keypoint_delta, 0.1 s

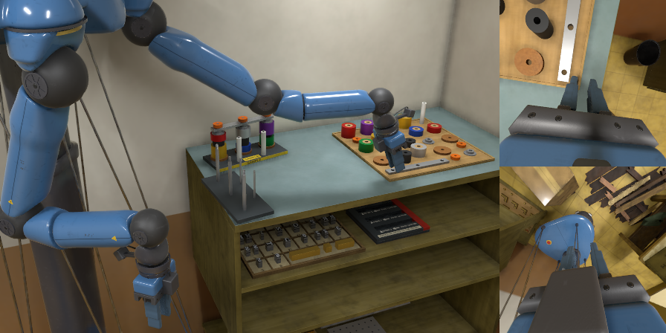R -202 823 915, 0 100 0, -35 0 -94, 30. L 425 751 1470, 33 93 12, 34 0 -94, 22. Base. Camera 808, -1 46 89, 100 1 0

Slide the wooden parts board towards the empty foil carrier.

R500500500 L500524500500501500500501500 B500500500
